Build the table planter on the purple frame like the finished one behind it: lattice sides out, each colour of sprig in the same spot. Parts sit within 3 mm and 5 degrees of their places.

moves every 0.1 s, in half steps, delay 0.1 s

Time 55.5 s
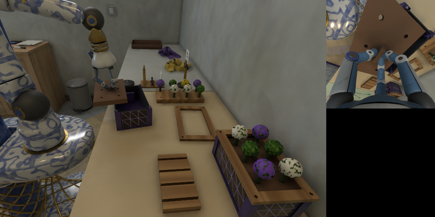C532 R448577415509599506595489531004t500484645i503505645m494505644e363501390

R580496524507496496500
R571500521507498496500
R545512514
R519520507502500496500
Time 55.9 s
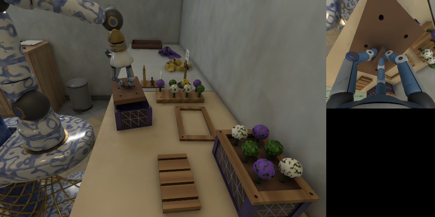C532 R465578421511599511594486532004t500484645i503505645m494505644e383498386

R503514501
R500504500
hold
hold
R500502500
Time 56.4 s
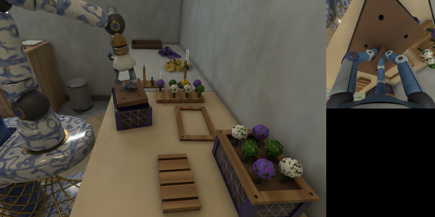C532 R465580421513599512593484532004t500483645i503505645m494505644e383498386

R500506500
R499510498
R499510498
R499510498
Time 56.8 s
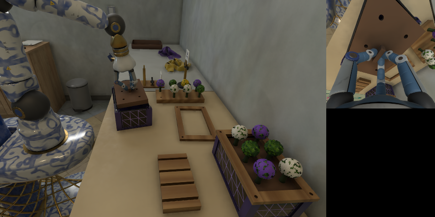C532 R465581421513599512593484532004t500483645i503505645m494505644e383498386

R498508497498500501500
R498508494
R501508497497500502500
R500510500495500503500
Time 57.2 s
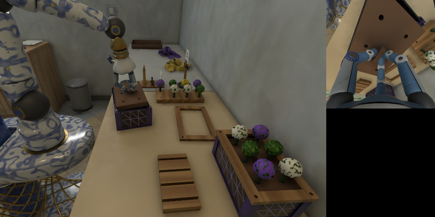C532 R465583420512599511594485532004t500484645i503505645m494505644e384498386

R501510502
R503510501498498504500m529482474
R503510501496500505500
R503512501495500503500
